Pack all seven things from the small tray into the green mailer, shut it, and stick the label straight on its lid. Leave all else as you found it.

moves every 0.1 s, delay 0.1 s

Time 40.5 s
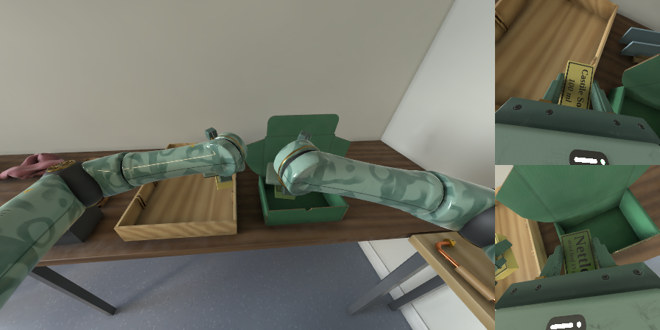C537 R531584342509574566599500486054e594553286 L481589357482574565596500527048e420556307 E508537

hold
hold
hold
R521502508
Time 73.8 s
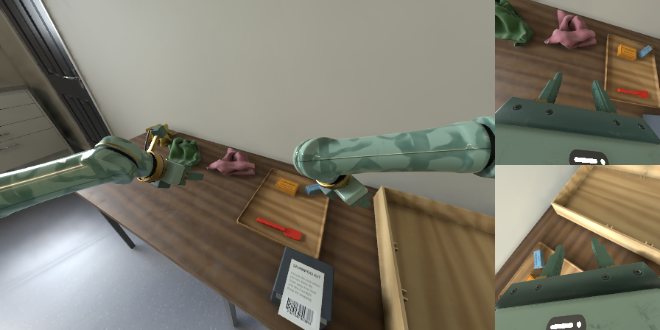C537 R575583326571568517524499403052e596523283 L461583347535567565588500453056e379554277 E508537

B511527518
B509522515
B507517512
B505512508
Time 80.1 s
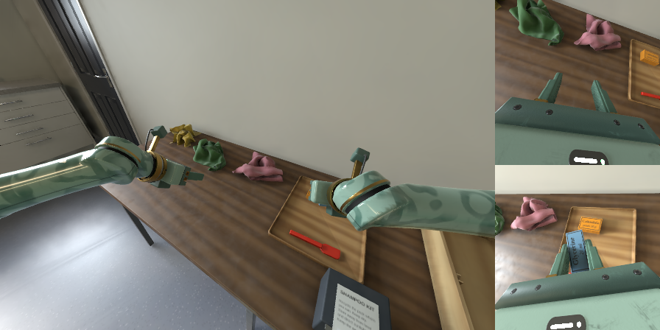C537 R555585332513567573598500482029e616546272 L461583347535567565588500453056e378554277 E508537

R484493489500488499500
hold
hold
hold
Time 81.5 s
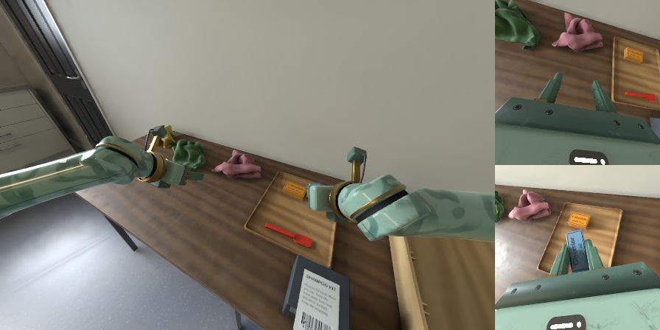C537 R550583328503567574600499496029e618545270 L461583347535567565588500453056e378554276 E508537

B485448448
B483446444
B482443441
B482442440
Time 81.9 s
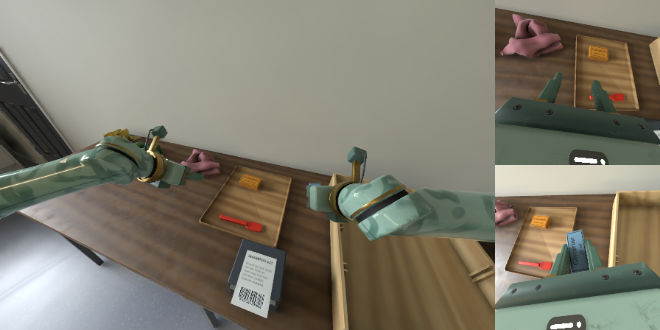C537 R550583328503567574600500496029e618545270 L461583347535567565588500453056e378554276 E508537

B482441440
B482442441
B482443442
B483446445
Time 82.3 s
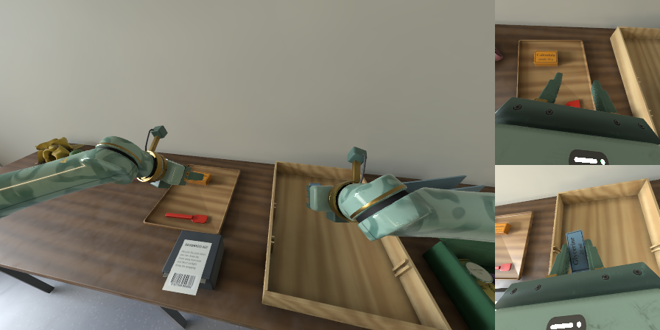C537 R550583328503567574600500497029e618545270 L461583347535567565588500453056e378554277 E508537

B485450449
B487455454
B488460460
B490466466
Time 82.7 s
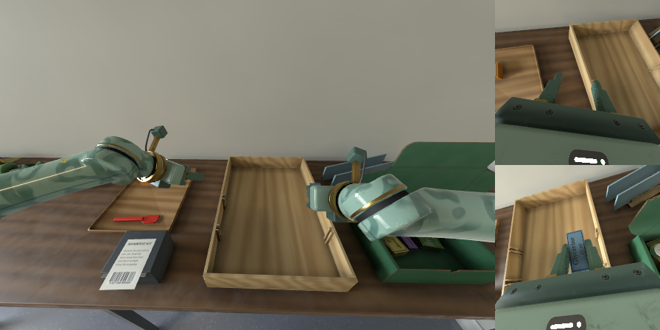C537 R549583328503567574600500497029e617545270 L461583347535567565588500453056e378554277 E508537

B492473472
B495480480
B497488488
hold
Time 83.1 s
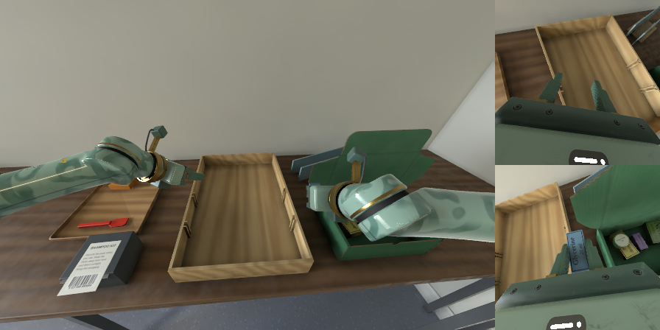C537 R549583328503567574600500497029e617545271 L461583347535567565588500453056e378554277 E508537

hold
hold
hold
hold
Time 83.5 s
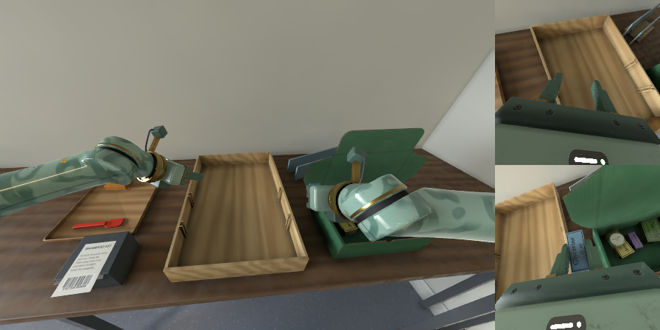C537 R550583328503567574600500497029e618545270 L461583347535567565588500453056e379554277 E508537

hold
hold
R517484498500499500500
R534471497500498500500
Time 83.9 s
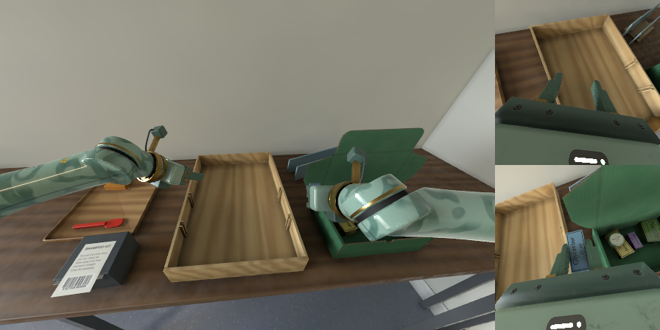C537 R550583328503567574600500497029e618545270 L461583347535567565588500453056e378554277 E508537

R546468496500497500500
R548477496499496500500
R549493497499496499500
R550509497500496499500
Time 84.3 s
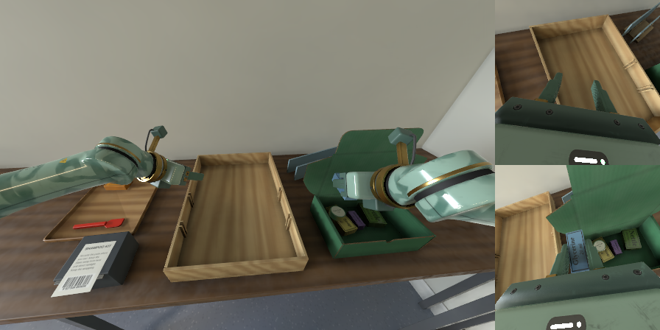C537 R566572327499567574600500501029e630541254 L461583347535567565588500453056e378554277 E508537

R548523496500496500500
R546530496499497500500
R544534497499497500500
R540532497500497500500
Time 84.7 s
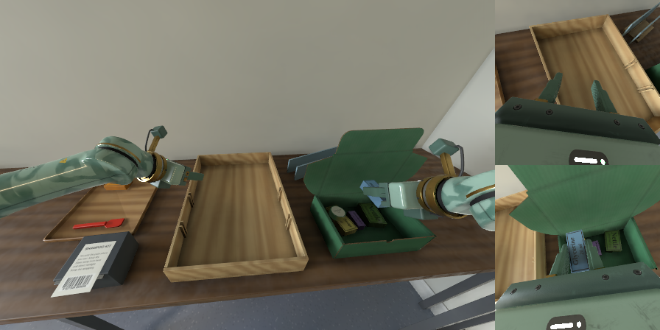C537 R586580326496568573600500506029e638546233 L461583347535567565588500453056e378554277 E508537

R525520497500498500500
R509507498
hold
hold
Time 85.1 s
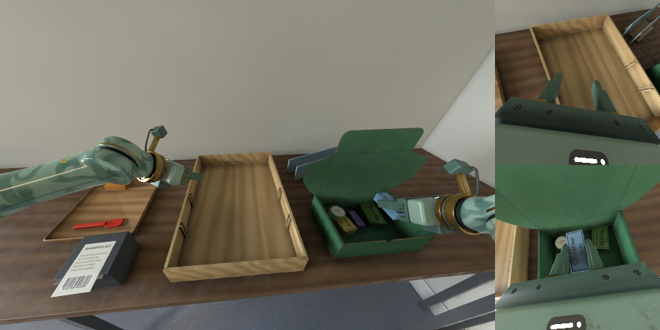C537 R598589325493568573600500509029e639547224 L461583347535567565588500453056e378554277 E508537

R499516513
R499532526
R499541533
R498540531
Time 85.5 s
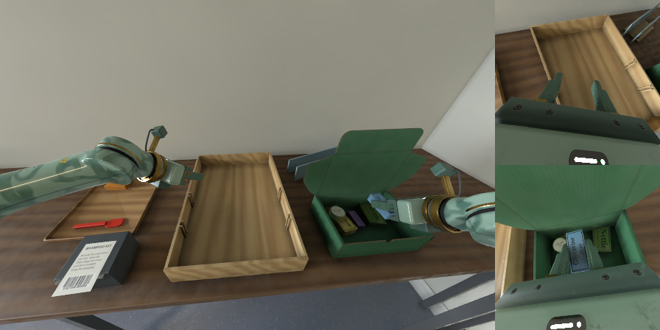C537 R598595330494568573600500509029e639549230 L461583347535567565588500453056e378554277 E508537

R498538524e492513526
R499535517
R500529511
R499526505
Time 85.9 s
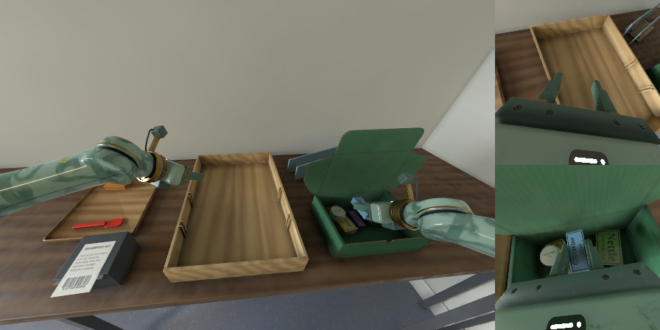C537 R597611340494568573600500509029e635555240 L461583347535567565588500453056e378554277 E508537

R499515502
hold
hold
hold
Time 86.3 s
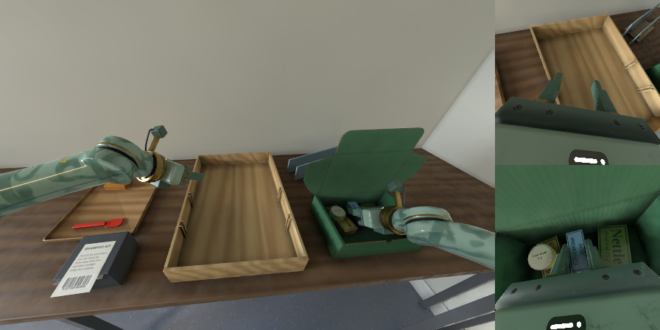C537 R597619342494568573600499509029e634559243 L461583347535567565588500453056e378554277 E508537

R500499499500500501510 L490494502500492500521
L480488505500485500500
L476484506500481500500
R500497499 L476485506500481500500
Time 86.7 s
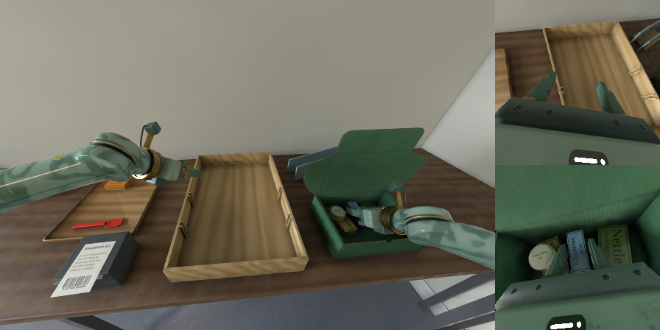C537 R597618342493568573600500509039e634558243 L456580349526567570594500465077e378553277 E508537

R501484498 L476486506500481500500
R501469495 L475486506500481501500
R501459490500500499500 L475486506500481501500
R502458485 L476487505500481500500
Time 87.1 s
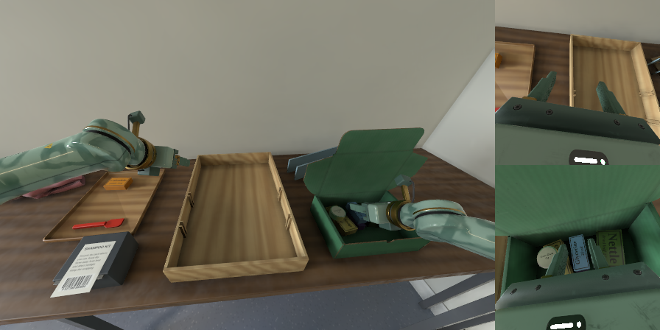C537 R597610341493568573600500509039e635556241 L445574351506567574600500492077e378551278 E508537

R504458481 L476490505500481500500
R507459477500502500500 L476493505500481500500
R514464473501504500500 L476495504500481501500
R520471469501506500500 L476497504500481501500
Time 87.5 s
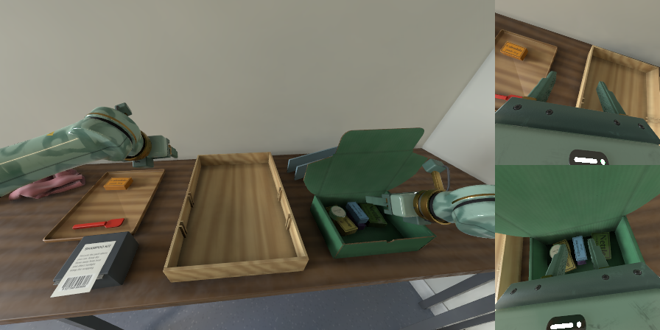C537 R599593332495568573600500507039e638549232 L435570354486567573598499519077e380549280 E508537

R525476467501507500500 L476499504500481500500
R525478468501507500500 L476502504500480500500
R516486479 L476505503500480500500
L476507503500481501500
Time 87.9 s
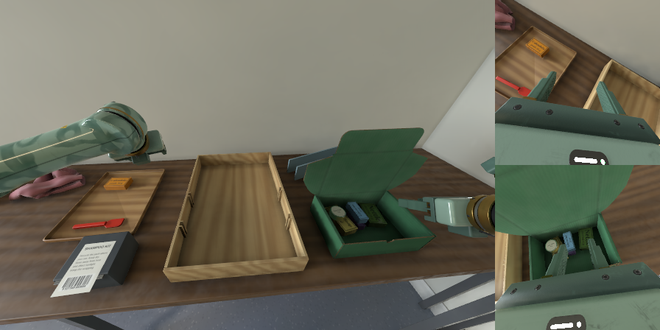C537 R609583320502566575600500498039e640545216 L426571356467568566589499546077e382548283 E508537

L476509503499481501500
R500500500 L476511503499481500500
L477512502500481500500
R500499499500501500500 L477513502500481500500
